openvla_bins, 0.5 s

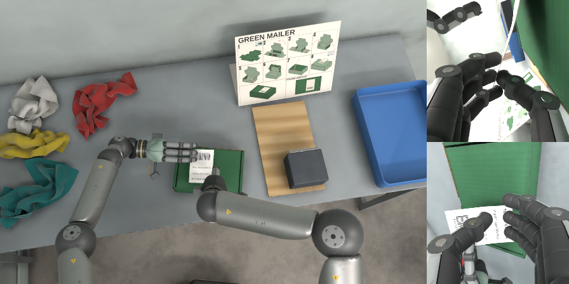R 4 124 1185, 3 -15 99, -8 99 15, 12, tips 0 -16 145, 23 14 146, 0 14 147, -23 14 147. L -69 33 1222, 100 7 3, -2 -7 100, 0, tips 0 6 144, 23 -5 146, 0 -8 146, -23 1 145. Base. Camera 1302, 0 -32 -95

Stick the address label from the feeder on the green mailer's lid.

103 121 150 128 128 128 23 128 128 128 128 128 128 128 128 128 128 128 128 128 130 133 144 107 126 1 128 128 128 128 128 128 128 129 128 128 128 128 128 128 128
